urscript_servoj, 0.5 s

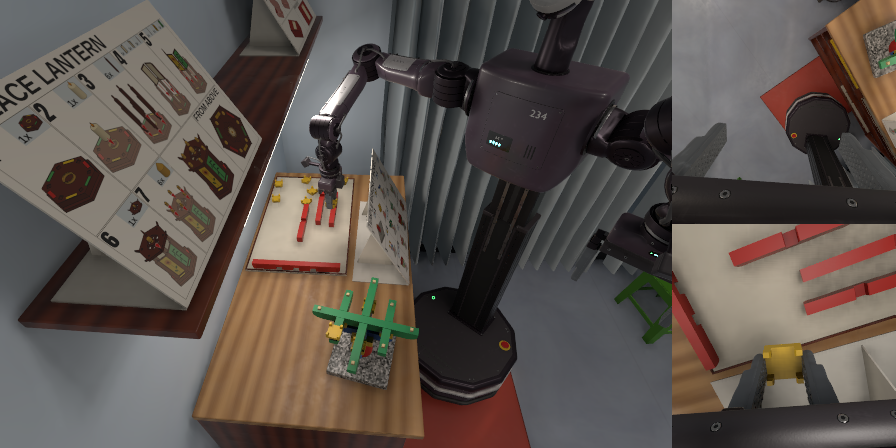R joints 83 93 -105 108 -70 -7 -11, 321 -473 982, 0 0 -100, -90 -44 0, 33. L joints 157 37 -148 94 -83 48 123, 458 305 1337, 0 1 -100, 0 -100 -1, 110. Torso joints 874. Base. Camera 981 235 1806, -50 -52 -69, -70 71 -3
servoj([1.4548, 1.6153, -1.8403, 1.8907, -1.2152, -0.1204, -0.1960]) # right
rq_move(178) # right
servoj([2.7437, 0.6425, -2.5885, 1.6385, -1.4409, 0.8303, 2.1482]) # left
rq_move(0) # left
set_torso([0.874])
set_base([0.000, 0.000, 0.0000])

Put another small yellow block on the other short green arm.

servoj([1.4920, 1.2530, -1.7904, 1.7899, -1.3014, -0.0897, 0.0644]) # right
rq_move(252) # right
servoj([2.7463, 0.6442, -2.5878, 1.6413, -1.4421, 0.8303, 2.1491]) # left
